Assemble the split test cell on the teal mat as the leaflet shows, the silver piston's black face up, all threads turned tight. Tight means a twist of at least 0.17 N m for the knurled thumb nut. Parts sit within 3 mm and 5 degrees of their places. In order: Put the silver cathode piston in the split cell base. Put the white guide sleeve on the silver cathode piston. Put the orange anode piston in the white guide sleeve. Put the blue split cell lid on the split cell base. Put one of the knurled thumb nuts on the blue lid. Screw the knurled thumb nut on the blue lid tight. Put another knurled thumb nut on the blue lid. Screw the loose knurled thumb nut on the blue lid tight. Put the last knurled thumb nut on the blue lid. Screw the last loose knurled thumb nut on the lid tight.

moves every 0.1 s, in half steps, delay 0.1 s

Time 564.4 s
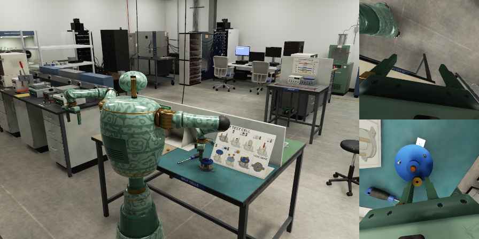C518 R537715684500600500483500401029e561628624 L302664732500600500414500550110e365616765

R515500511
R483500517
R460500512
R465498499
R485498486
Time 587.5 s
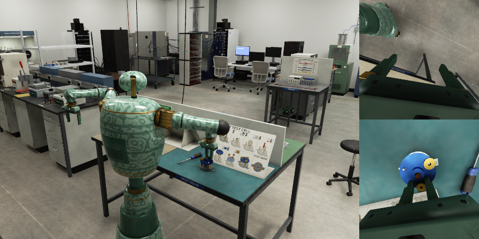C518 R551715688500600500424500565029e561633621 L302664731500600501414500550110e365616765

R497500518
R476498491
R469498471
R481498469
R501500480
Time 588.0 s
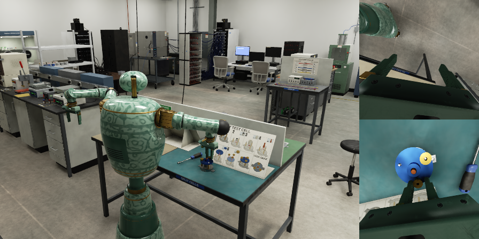C518 R550715690500600500424500566028e561634623 L302664732500600500414500550110e365616765

R522500504
R529500527
R517500531
R497500518
R476498494
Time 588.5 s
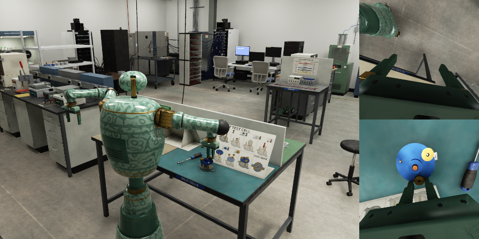C518 R553715692499600500424500565028e561634624 L302664732500600500414500550110e365616765

R469498471
R479498468
R501498480
R522500507
R531502529
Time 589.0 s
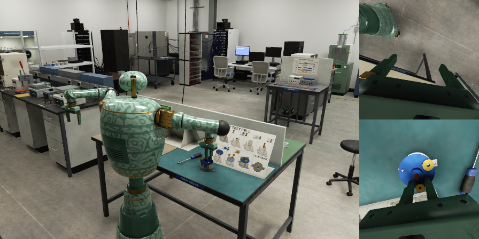C518 R550715687500600500424500565028e560634621 L302664731500600501414500550110e365616765

R518500532
R497500518
R475498493
R469498471
R479498468
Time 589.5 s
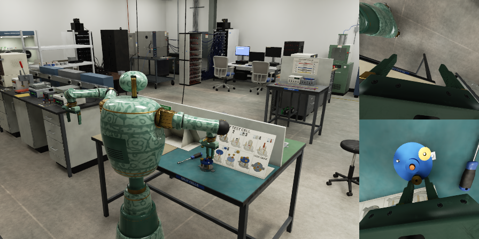C518 R552715692500600500424500566029e561634624 L302664732500600500414500550110e365616765

R501498480
R522500507
R531500529
R519500531
R497500518e501496523
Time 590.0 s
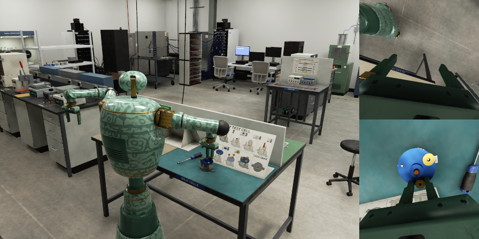C518 R552715690499600500424499565028e560634623 L302664731500600501414500550110e365616765

R475500493
R469498471
R479498468
R501498480
R524500506
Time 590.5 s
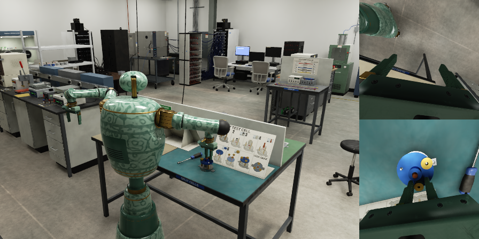C518 R549715688500600500424500565028e561633622 L302664731500600501414500550110e365616765

R531500529
R519500531
R496500520
R475498493
R469498471
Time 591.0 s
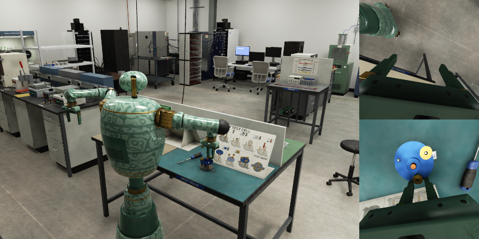C518 R553715692500600500424500565028e561634625 L302664732500600500414500550110e365616765

R479498468
R499498477
R506500489
hold
R504500499
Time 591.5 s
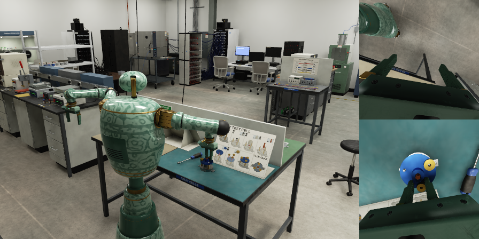C518 R550715687500600500424500565028e560633620 L302664731500600500414500550110e365616765

hold
R506500500
R517500517
R529500533
R519500534
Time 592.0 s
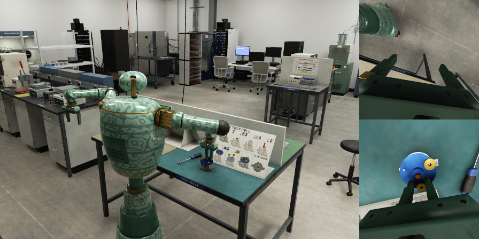C518 R551715688499600500424499565029e560633621 L302664731500600501414500550110e365616765

R497500518
R476498491
R468498470
R479498468
R501498480
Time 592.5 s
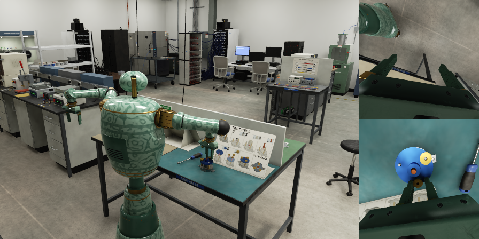C518 R550715689500600500424500566028e561634623 L302664732500600500414500550110e365616765

R524500506
R531502529
R519500531
R497500518
R475500493
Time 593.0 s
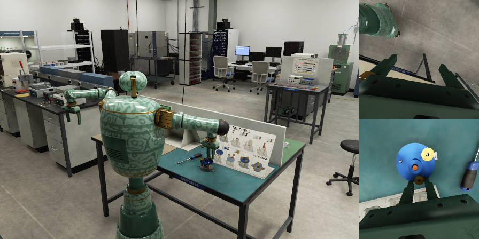C518 R553715692499600500424499565028e561634624 L302664732500600500414500550110e365616765

R468498472
R479498468
R501498480
R524500506
R531500529
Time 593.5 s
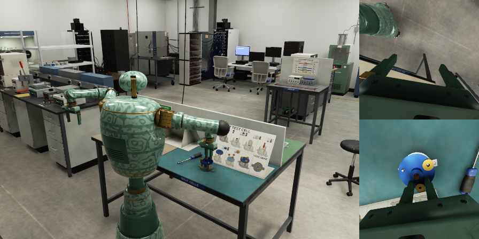C518 R550715687500600500424500565028e560634620 L302664731500600501414500550110e365616765

R519500531
R496500520
R475500493e501492501
R469498471e501488480
R481498469e500492476
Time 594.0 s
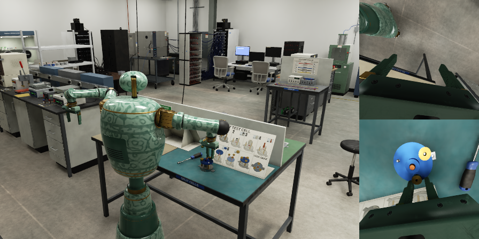C518 R552715691500600500424500566028e561634625 L302664732500600500414500550110e365616765

R501498480e498500480
R524500506e500502503
R531500526
R522500528
R505500514
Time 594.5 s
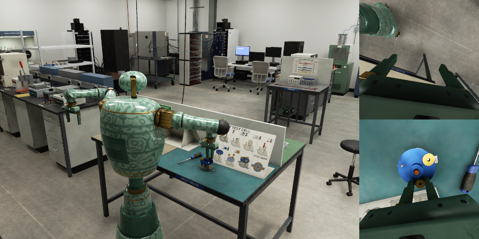C518 R552715690499600500424499565028e561633623 L302664731500600500414500550110e365616765

R489500496
R484498485
R488498487
hold
hold
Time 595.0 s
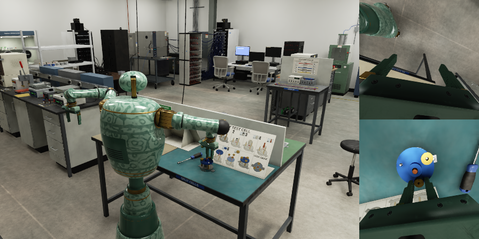C518 R551715690500600500424500565028e561633623 L302664731500600501414500550110e365616765

hold
R507500507
R512500516
R507500517
R497498508
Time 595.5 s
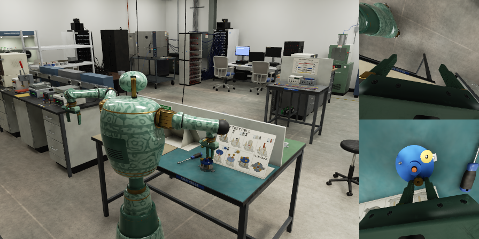C518 R552715691500600500424500565028e561634624 L302664731500600501414500550110e365616765

R481498487
R469498471
R479498468
R500498479
R524500506
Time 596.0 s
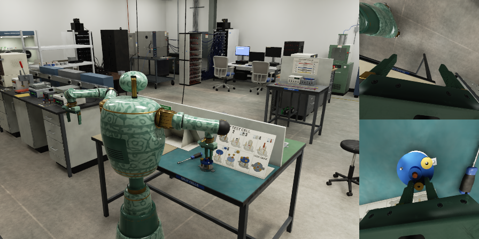C518 R549715688500600500424500565028e561633622 L302664731500600501414500550110e365616765

R531500529
R518500532
R497500518
R476500491
R468498470
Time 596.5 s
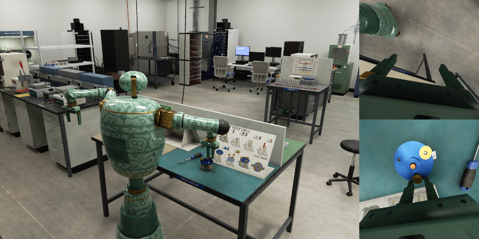C518 R553715692499600500424499565028e561634625 L302664732500600500414500550110e365616765

R479498468
R501498480
R524500506
R531500529
R518500532
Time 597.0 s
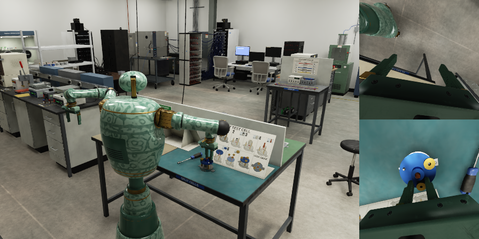C518 R551715688500600500424500565028e561634621 L302664731500600501414500550110e365616765

R497500518
R475500493
R469498471
R479498468
R501498480
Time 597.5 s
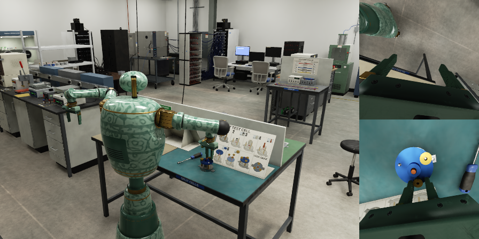C518 R550715689500600500424500566028e561634623 L303664732500600500414500550110e365616765

R524500506
R531500529
R519500531
R496500520
R475500493
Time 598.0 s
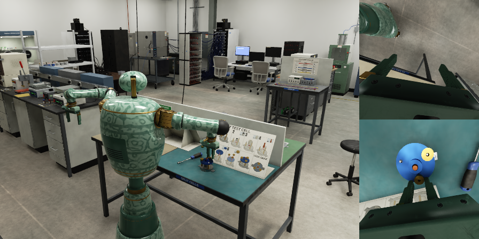C518 R553715692500600500424500565028e561634624 L302664732500600500414500550110e365616765

R469498471
R478498466
R500498479
R524500506e501492507
R532502528
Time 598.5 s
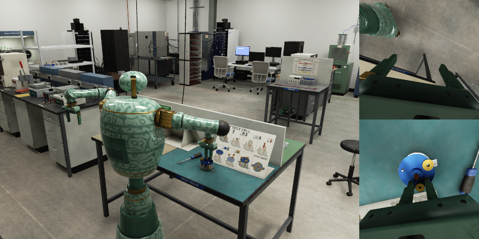C518 R549715687500600500424500565028e560634620 L302664731500600501414500550110e365616765

R524500530
R506500516
R490498498
R484498485500492500500
R488500487500454500500
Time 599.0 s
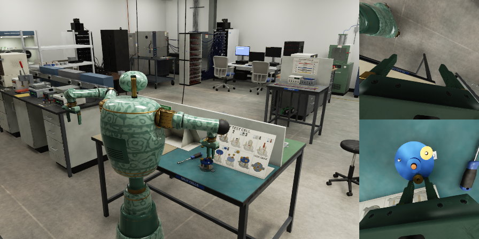C518 R553715692500600500424500565028e561633624 L302664732500600500414500550110e365616765

R495500494500420500500
R500500500500436500500
R500500500500474500500
hold
hold
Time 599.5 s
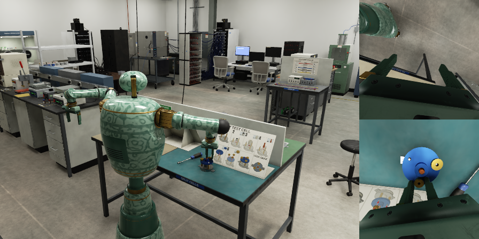C518 R551715690500600500404500529028e561633624 L302664732500600500414500550110e365616765

R500498500500500500488
hold
hold
hold
R500498500500508500500
R500498500500540500490
